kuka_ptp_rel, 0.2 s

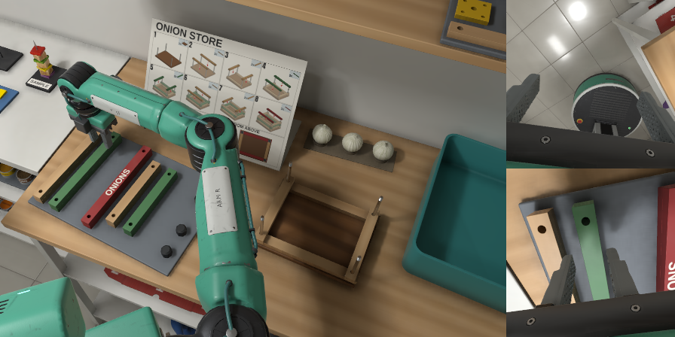R joints 89 20 -94 56 -89 86 89, 765 -160 66, 0 0 -100, -79 -62 1, 36. L joints 101 42 -90 88 98 -97 47, 646 252 211, 0 0 -100, 0 -100 0, 110. Torso joints 614. Base. Camera -114 -180 1060, 52 -25 -81, -40 -91 2

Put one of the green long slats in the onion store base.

R: PTP_REL {A1 -0.49, A2 0.23, A3 -0.18, A4 1.53, A5 -0.31, A6 -0.56, A7 1.32}
